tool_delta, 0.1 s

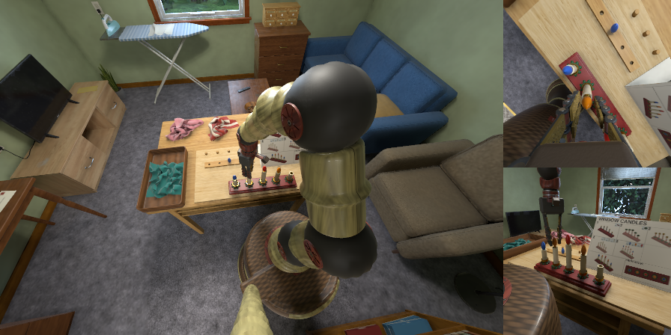R -12 741 425, 0 100 0, 43 0 90, 29. Camera 925, 0 85 52, 100 0 0

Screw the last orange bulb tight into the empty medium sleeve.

R500501500500501441500
